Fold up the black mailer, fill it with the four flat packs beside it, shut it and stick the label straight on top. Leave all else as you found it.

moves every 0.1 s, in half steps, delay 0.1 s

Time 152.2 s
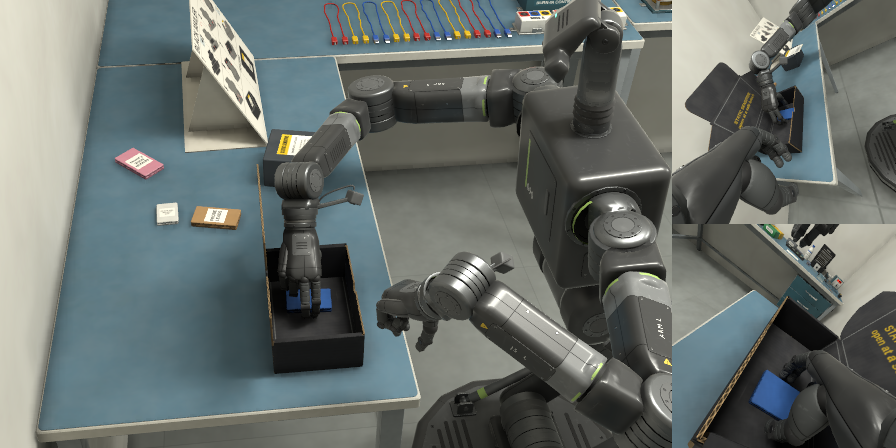C540 R493790542500600500504500400060t515509624i524584626m506586625r490541560l478541555e525742636 L534753485500600500560500420030t515476624i524430625m506431625r490460566l478460559e608727424

Rr500499503l500500502
Rr500500502
Rr500500502
Rr500500502
R502482503r500501501
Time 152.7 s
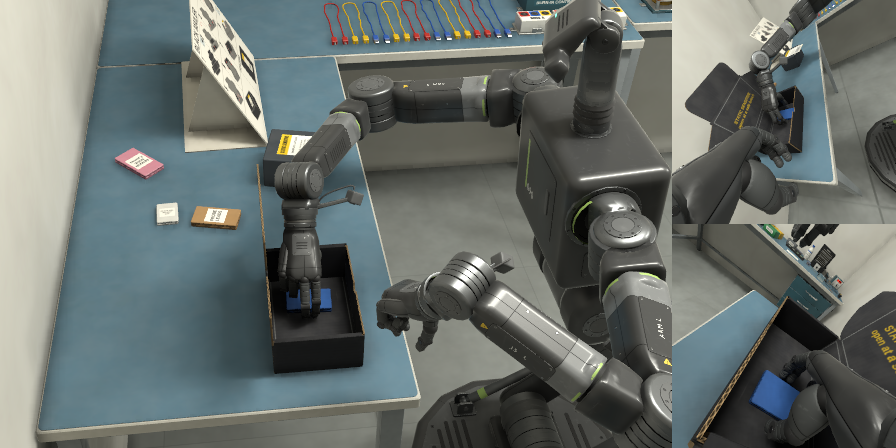C540 R493790542500600500504500400060t515509624i524584626m506585626r490539564l478540559e525742636 L534753485500600500560500420030t515476624i524430625m506431625r490460566l478460559e608727424

R502456503r500501501l501499501e495474499
R501426506e493456504
R501404513e495450508
R500400535500502500500t500494500i500506500m500505500e502450527
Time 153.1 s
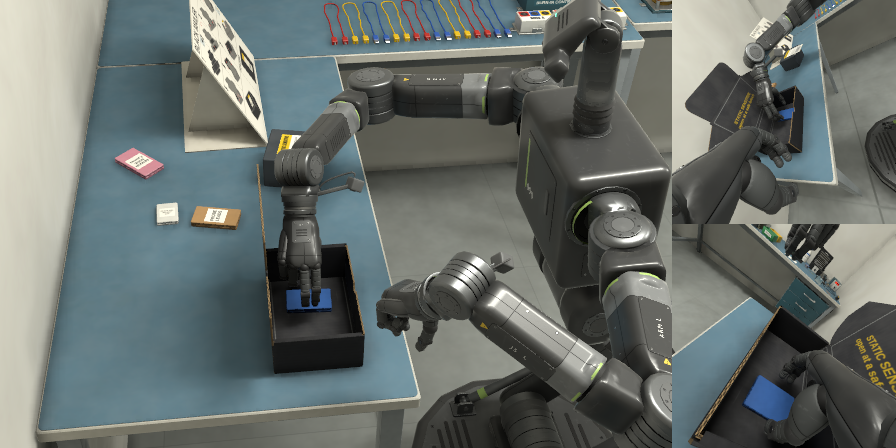C540 R493783543500600500505500400060t515509624i524584626m506585626r490540566l479539560e524737636 L534753485500600500560500420030t515476624i524430625m506431625r490460566l478460559e608727424

R496416565500508500500m500506500
R495442594500512500500i500505500
R495468610500514500500
R492486616502514499500i500501500
